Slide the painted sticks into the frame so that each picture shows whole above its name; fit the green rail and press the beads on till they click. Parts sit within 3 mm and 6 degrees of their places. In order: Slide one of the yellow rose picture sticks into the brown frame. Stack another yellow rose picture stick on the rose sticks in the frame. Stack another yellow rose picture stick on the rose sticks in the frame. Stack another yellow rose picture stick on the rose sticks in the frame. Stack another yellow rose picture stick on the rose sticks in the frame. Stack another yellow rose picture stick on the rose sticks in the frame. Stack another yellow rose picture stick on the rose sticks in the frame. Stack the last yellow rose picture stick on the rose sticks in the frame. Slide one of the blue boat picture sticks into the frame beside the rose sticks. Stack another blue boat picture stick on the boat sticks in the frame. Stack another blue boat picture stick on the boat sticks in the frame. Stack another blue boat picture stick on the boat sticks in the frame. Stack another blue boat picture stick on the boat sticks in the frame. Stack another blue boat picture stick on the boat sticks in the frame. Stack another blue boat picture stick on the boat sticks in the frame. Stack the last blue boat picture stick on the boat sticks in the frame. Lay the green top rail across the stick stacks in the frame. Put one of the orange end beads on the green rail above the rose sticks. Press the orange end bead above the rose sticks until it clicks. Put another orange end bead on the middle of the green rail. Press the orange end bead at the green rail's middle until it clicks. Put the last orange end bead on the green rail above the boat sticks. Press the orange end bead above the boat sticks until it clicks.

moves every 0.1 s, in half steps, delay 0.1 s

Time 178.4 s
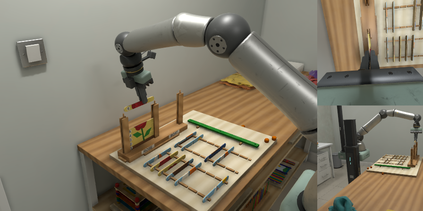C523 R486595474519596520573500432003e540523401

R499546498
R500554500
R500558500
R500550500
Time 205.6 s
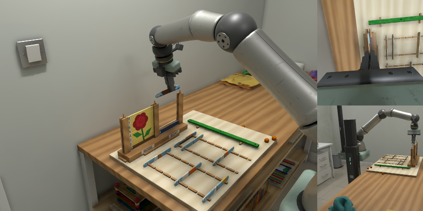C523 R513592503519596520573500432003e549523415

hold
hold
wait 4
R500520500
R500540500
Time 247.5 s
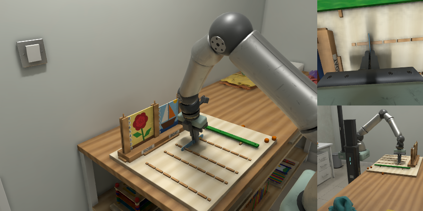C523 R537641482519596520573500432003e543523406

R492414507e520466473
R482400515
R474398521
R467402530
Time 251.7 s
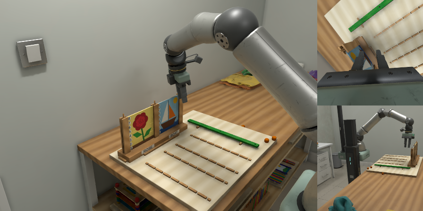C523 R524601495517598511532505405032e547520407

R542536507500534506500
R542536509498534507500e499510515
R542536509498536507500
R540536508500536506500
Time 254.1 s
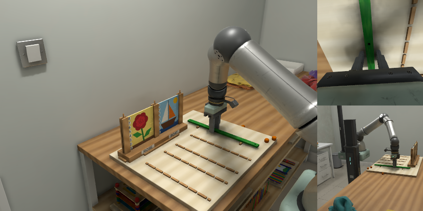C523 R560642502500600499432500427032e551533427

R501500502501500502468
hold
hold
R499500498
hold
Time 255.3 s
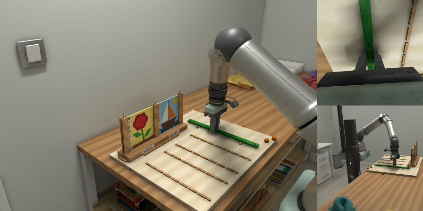C523 R560642502499600500432499427019e551533428

R510424492500490500500
R516418485499482498500
R517416483499474498500
R514420482500468500500e522452463
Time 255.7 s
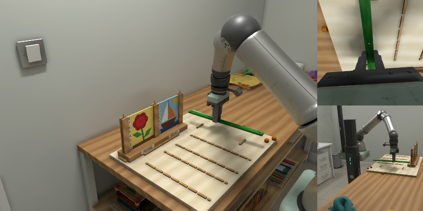C523 R562629501499600500436500423019e555524422

R509420479500464500500
R500420478500464500500
R488424475500464500500
R476428473500464500500
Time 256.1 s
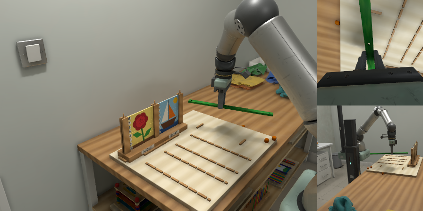C523 R564611497500600500457500410019e561513413

R459436473499464498500
R447446474497464499500
R434462474498464501500
R428474475500466500500
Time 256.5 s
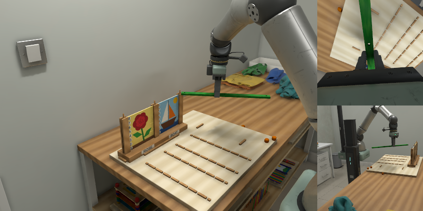C523 R558595491500600500484500401019e564506405

R420484477500464500500
R419492480500464500500
R420500482500464500500
R417504481501464502500
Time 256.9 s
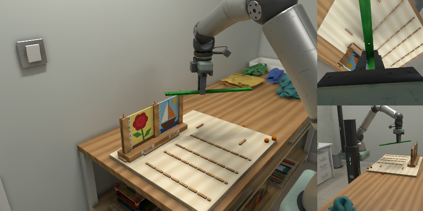C523 R539590485500600500515500401019e562506401

R417506481501466502500
R420506482500466500500e470520499
R418506483500464500500e466522500
R418506483500464500500
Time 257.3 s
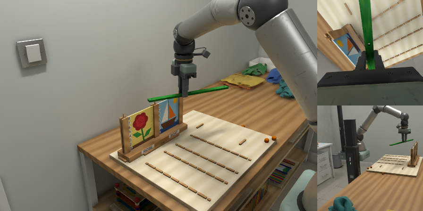C523 R521591480500600500541500409019e557509401

R420506482500464500500
R420506482501464502500
R430504485499468503500
R444504488498476501500
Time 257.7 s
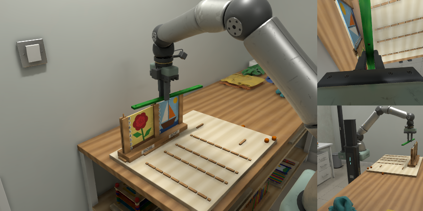C523 R503592476500600500565500424019e550514402

R467502493500486500500
hold
R500498500
hold
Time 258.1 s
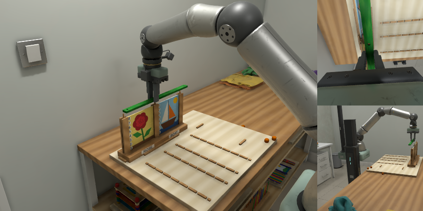C523 R495593474500600500574500432019e547517403

R499502503
R489502511
R479504519
R479506519
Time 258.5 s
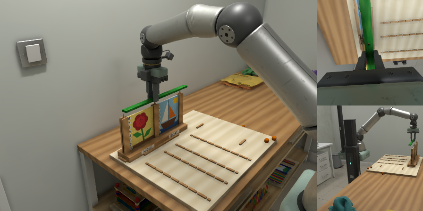C523 R494593475500600500574500432019e546518404

R486508514
R492512507
R497516503
R500518500
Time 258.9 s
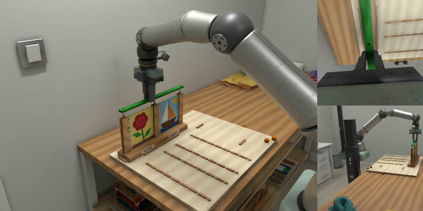C523 R490595479500600500574500432019e544522407

R500520500
R500522500
R500524500
R500514500
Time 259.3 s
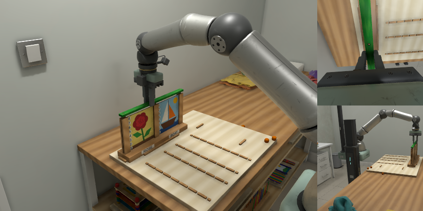C523 R490599479500600500573500432019e543523407

hold
hold
R500504500500500500513
hold
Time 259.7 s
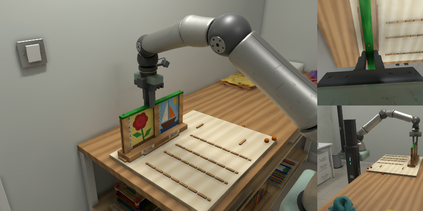C523 R490601479500600500573500432020e543524408

hold
R500498500
hold
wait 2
R500472500
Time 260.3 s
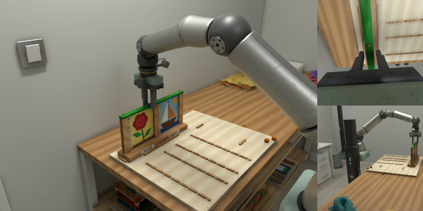C523 R490601479500600500573500432032e543524408

R504444500
R528430500
R552434501
R577466500
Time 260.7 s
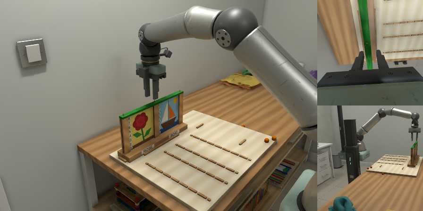C523 R493591479500600500573500432032e546520407

R592504499e540456476
R597528501
R597538501
R597542501
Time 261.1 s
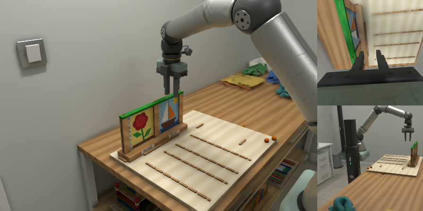C523 R515591479500600500574500432032e555510402

R594542500
R594542500
R595540502
R595540502
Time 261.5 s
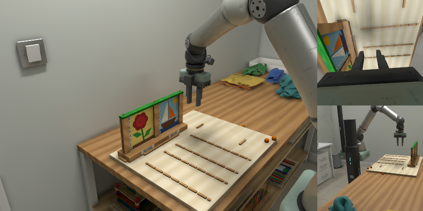C523 R536600479500600500573500432032e564505402

R594542500
R594542500
R594540500
R594540500
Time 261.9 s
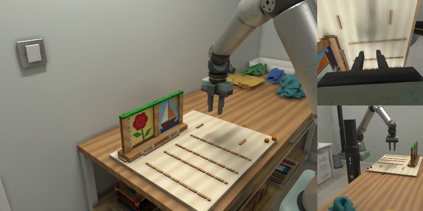C523 R554608479500600500573500432032e570502404

R594540500
R595542502
R595542502
R594542500
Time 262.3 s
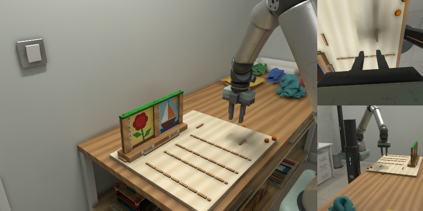C523 R578619479500600500574500432032e576502409

R594542500
R594542500e525514537
R592542500
R577538500e542512535
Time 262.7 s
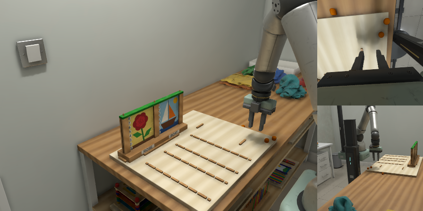C523 R599628480500600500574500432032e583505417

R558530499e549506526
R532514500e531502514
hold
R498500501
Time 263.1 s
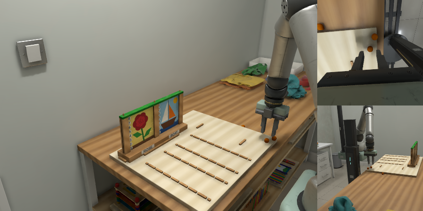C523 R610633480500600500573500432032e591507423

hold
R500504500
R500528500e513510516
R500550500e527518530
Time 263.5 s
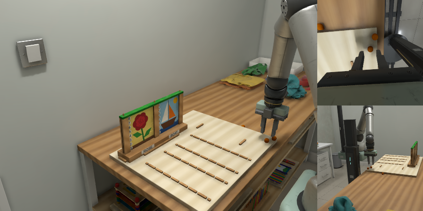C523 R610634480500600500574500432032e591507423

R502544499e524516527
R500522500e514508514
R500508500
R500502500
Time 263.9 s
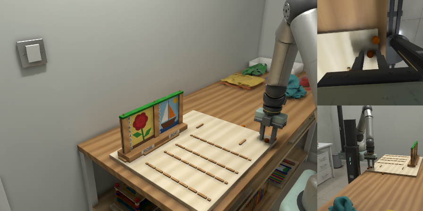C523 R610642480500600500573500432032e596510429

hold
R498500501500500500468
R500500500
hold
hold
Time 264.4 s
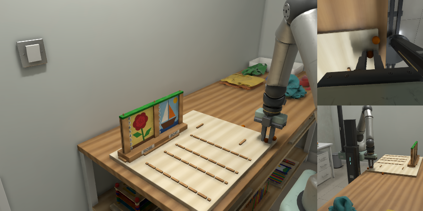C523 R610642480500600500573500432017e596510429

hold
hold
R494472500
R484444498
R458432493
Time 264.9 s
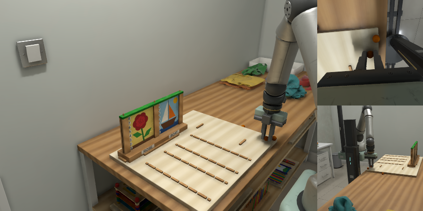C523 R609640480500600500573500432017e595509427

R434434489
R415438486
R410446484
R405452483
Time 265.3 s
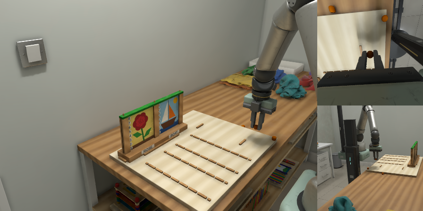C523 R594624477500600500574500432017e590502415

R404456484
R402460485
R402462485
R402464485
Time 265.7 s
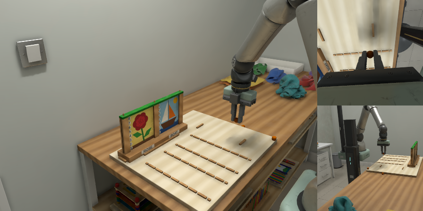C523 R572614473500600500573500432017e585498405

R399466484
R399468484
R399468484
R399470484
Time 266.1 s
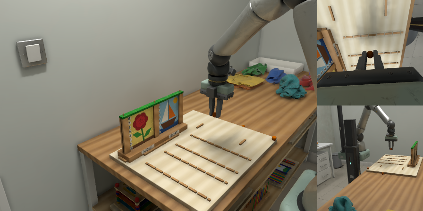C523 R550607469500600500573500432017e579498400

R398472482
R398472482
R397474484
R397476484
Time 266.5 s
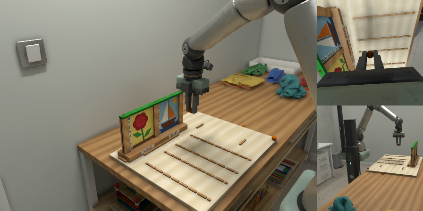C523 R527600465500600500573500432017e572500398

R397476484
R397478482
R397482482
R397484482
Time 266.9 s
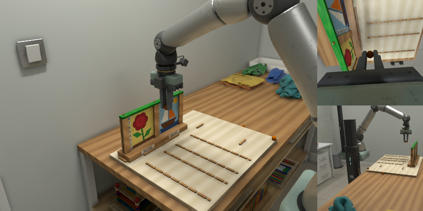C523 R504595461500600500573500432017e562504398

R395484483
R395486483
R397490484
R413496487
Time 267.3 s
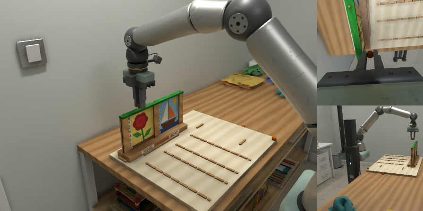C523 R481591457500600500573500432017e550513400

R433500488
R463500493
hold
R501498502
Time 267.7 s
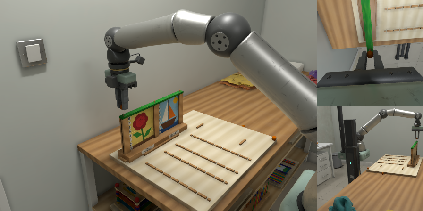C523 R468591455500600500573500432017e541523402

hold
R500502500
R500512500
R500522500
R500524500
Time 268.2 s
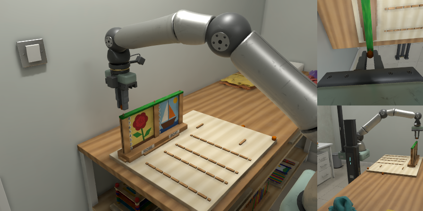C523 R469592455500600500573500432017e541523402

R500520500
R500516500
R500514500
R500508500
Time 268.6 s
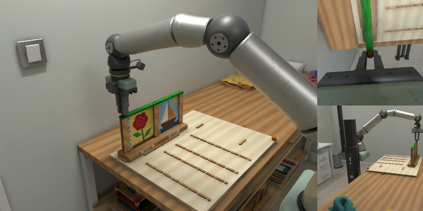C523 R469597455500600500573500432017e540524402

hold
hold
R500502500500500500510
R500502500500500500509
hold
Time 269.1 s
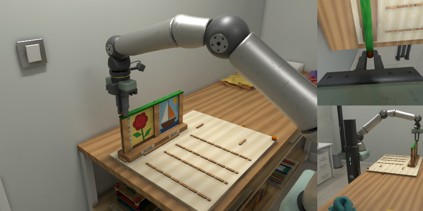C523 R469597455500600500573500432025e540524402

hold
R500490500
R500474500
R500468500
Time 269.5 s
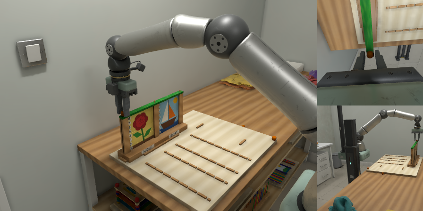C523 R469597455500600500573500432026e540524402

R500478500
R501490502
hold
R500500500
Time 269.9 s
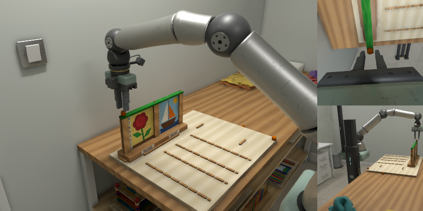C523 R469592455500600500573500432026e541523402

R499500498500500500474
hold
R500500500
hold
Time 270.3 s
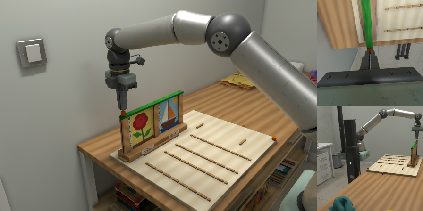C523 R469592455500600500573500432000e541523402

R500502500
R500508500
R500514500
R500518500
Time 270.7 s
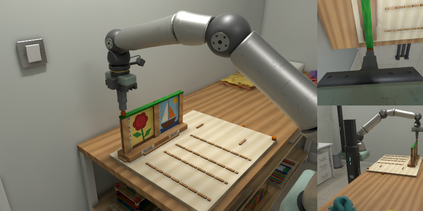C523 R469593455500600500573500432000e541523402

R500520500
R500526500
R500532500
R500534500
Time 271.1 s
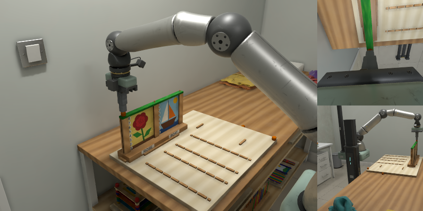C523 R469594455499600500573501432000e541523402

hold
hold
R500508500
R505484502
R527468513
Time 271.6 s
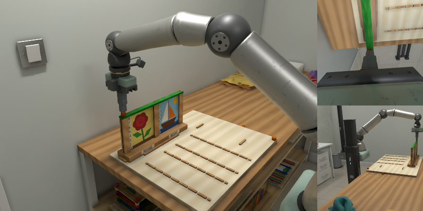C523 R469594455500600500573500432000e541523402

R555468526
R574498536
R582526539500500500532
R587536541
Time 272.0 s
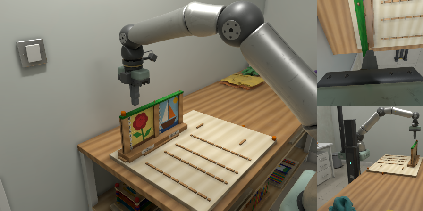C523 R479590460500600500573500432000e547517403

R587536541
R585536542
R585538542
R587538541
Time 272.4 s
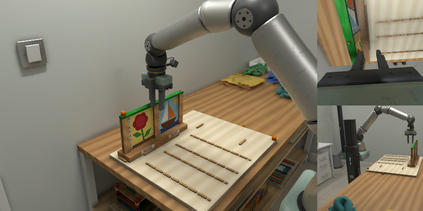C523 R501599471500600500573500432032e556512405

R587538541
R587538541
R585536542
R587536541
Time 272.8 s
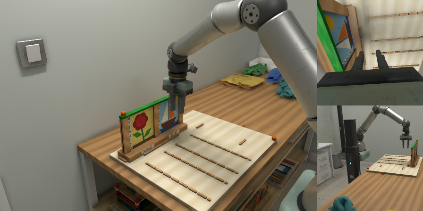C523 R517607479500600500573500432032e562510410

R587538541
R587538541
R585538542
R585538542
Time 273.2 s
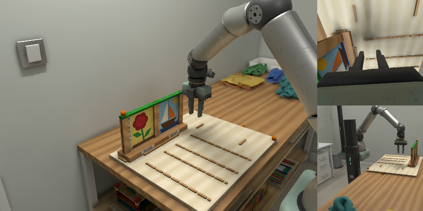C523 R537615488500600500573500432032e568511417

R585538542e519516533
R586536539
R586536539
R587538541
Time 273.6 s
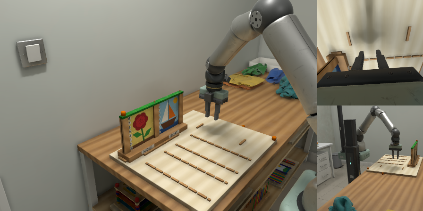C523 R558625499500600500573500432032e573514425

R585538542
R585536542
R587532541
R590528542
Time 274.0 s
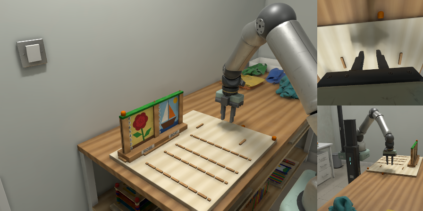C523 R577633508500600500573500432032e581520434

R587524541
R574518536
R556512528
R530506516
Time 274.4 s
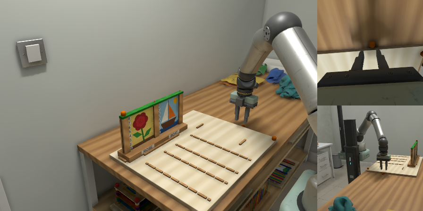C523 R594637516500600500573500432032e590526443

R510502505
hold
hold
hold
Re472506500
